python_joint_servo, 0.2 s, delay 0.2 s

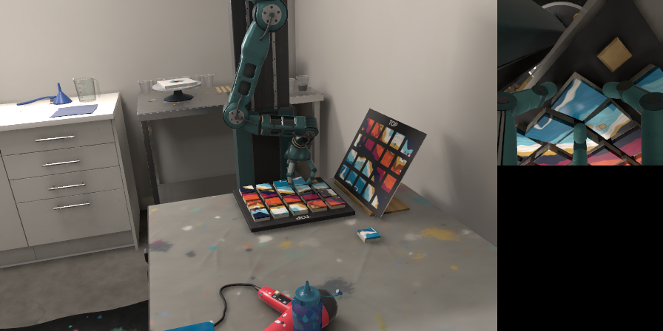R joints -83 -28 111 35 -100 68, 35 97 42, 3 -3 -100, 96 29 2, 68, tips 0 -42 152, 36 21 152, -37 22 152. Torso joints 765. Base. Camera 1455 -319 705, -92 15 -37, 18 98 -6
arm.servo_j([-1.452, -0.494, 1.934, 0.606, -1.740, 1.188])
arm.gripper.move(0.068)
arm.move_thumb(0.000, -0.042, 0.152)
arm.move_index(0.036, 0.021, 0.152)
arm.move_middle(-0.037, 0.022, 0.152)
torso.move(0.765)
base.move(0.000, 0.000, 0.000)

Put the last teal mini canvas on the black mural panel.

arm.servo_j([-1.394, -0.490, 2.098, 0.579, -1.859, 1.138])
arm.gripper.move(0.070)
arm.move_thumb(0.000, -0.043, 0.152)
arm.move_middle(-0.038, 0.023, 0.152)
